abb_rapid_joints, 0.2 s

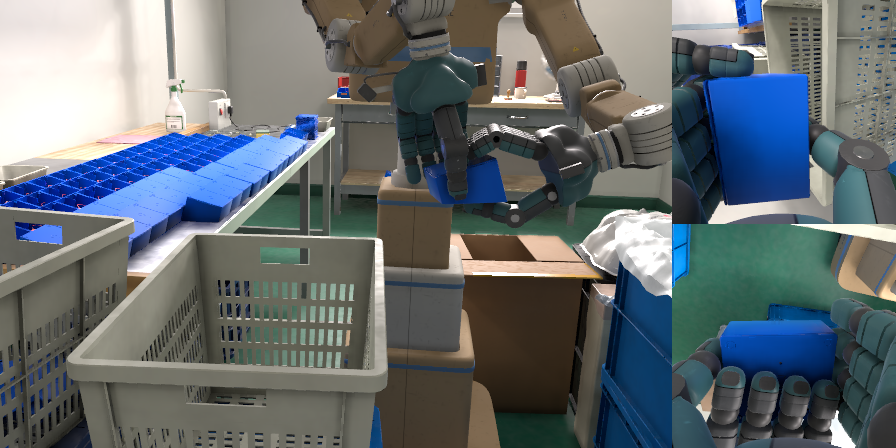R joints 63 -8 51 17 -108 -164, 619 50 1016, -8 18 -98, -98 -21 4, 93, tips 0 -66 180, 43 53 184, 14 53 184, -14 53 184, -43 53 184. L joints 44 19 43 86 -93 -96, 623 98 985, -5 -92 -38, 4 38 -92, 54, tips 0 16 181, 43 -64 184, 14 -64 184, -14 -64 184, -43 -64 184. Torso joints 610. Camera 1630 8 1204, -96 -12 -27, -13 99 1
T_ROB_R: MoveAbsJ [62.8,-8.2,50.8,16.8,-108.0,-164.0], vmax, fine, tool0;
T_ROB_R: g_MoveTo 93.3;
T_ROB_R: Set_thumb [0.0,-66.2,179.8];
T_ROB_R: Set_index [42.7,52.9,183.7];
T_ROB_R: Set_middle [14.2,53.0,183.7];
T_ROB_R: Set_ring [-14.2,53.0,183.7];
T_ROB_R: Set_little [-42.7,52.9,183.7];
T_ROB_L: MoveAbsJ [44.2,18.8,42.6,85.6,-93.5,-96.3], vmax, fine, tool0;
T_ROB_L: g_MoveTo 54.2;
T_ROB_L: Set_thumb [0.0,15.9,181.4];
T_ROB_L: Set_index [42.7,-64.1,183.7];
T_ROB_L: Set_middle [14.2,-64.1,183.7];
T_ROB_L: Set_ring [-14.2,-64.1,183.7];
T_ROB_L: Set_little [-42.7,-64.1,183.7];
Set_torso [610.1];

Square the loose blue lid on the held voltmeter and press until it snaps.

T_ROB_R: MoveAbsJ [62.7,-8.2,50.9,16.7,-108.3,-163.9], vmax, fine, tool0;
T_ROB_R: g_MoveTo 78.6;
T_ROB_R: Set_thumb [0.0,-29.6,176.9];
T_ROB_R: Set_index [42.7,36.4,181.5];
T_ROB_R: Set_middle [14.2,36.4,181.5];
T_ROB_R: Set_ring [-14.2,36.3,181.5];
T_ROB_R: Set_little [-42.7,36.3,181.5];
T_ROB_L: MoveAbsJ [43.4,18.9,44.3,84.1,-92.7,-99.4], vmax, fine, tool0;
T_ROB_L: g_MoveTo 39.2;
T_ROB_L: Set_thumb [0.0,-6.8,170.5];
T_ROB_L: Set_index [42.7,-46.3,183.8];
T_ROB_L: Set_middle [14.2,-46.3,183.8];
T_ROB_L: Set_ring [-14.2,-46.2,183.8];
T_ROB_L: Set_little [-42.7,-46.3,183.8];
